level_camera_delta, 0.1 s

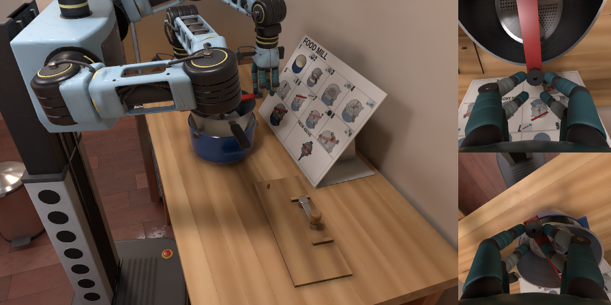R -109 497 865, 0 100 0, 18 0 98, 25, tips 19 -21 131, 19 20 131, -19 18 131, -19 -18 131. L 101 498 938, 0 100 1, -20 -1 98, 25, tips 19 21 131, 19 -20 131, -19 -17 131, -19 17 131. Base. Camera 680, 0 61 79, 100 0 0

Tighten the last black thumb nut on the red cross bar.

R500500500500500500497t500501500i500497499m500497499r500505499 L500500500500499500497t500498499i500504499m500504499r500496499 B500500500
